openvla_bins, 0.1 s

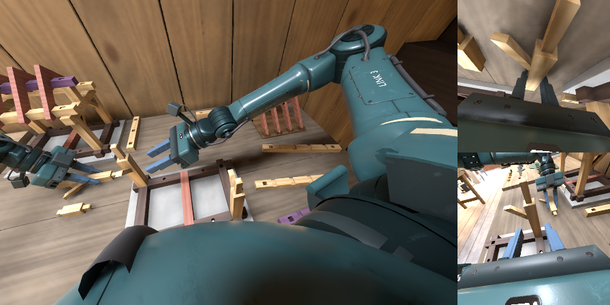R -199 21 398, -88 45 13, -27 -72 64, 44. L -434 81 499, 55 43 72, -27 -72 64, 27. Base. Head -30 48. Camera 443, 0 -67 -74

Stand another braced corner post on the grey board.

128 128 128 128 128 128 102 128 128 128 128 128 128 0 128 128 128 128 128
